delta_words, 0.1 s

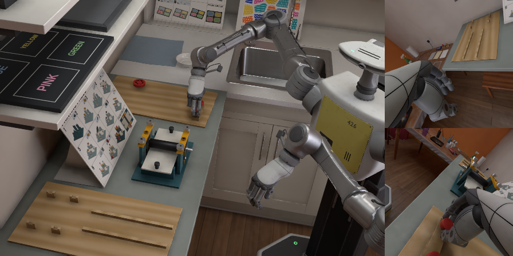R 89 1186 1708, 0 100 0, -20 0 -98, 22, tips 15 32 134, 26 70 136, 7 70 135, -11 43 64. L 272 1052 1062, 0 100 1, 84 0 54, 30, tips 15 -28 134, 25 -74 135, 7 -73 135, -11 -74 131. Base. Camera 1235, 4 60 80, 100 -6 0

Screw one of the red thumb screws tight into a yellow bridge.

R up 12 close 15t500510497i499494499m500495498r500501497 L close 1t500500500i499499500m500501500r500500500 B500500500
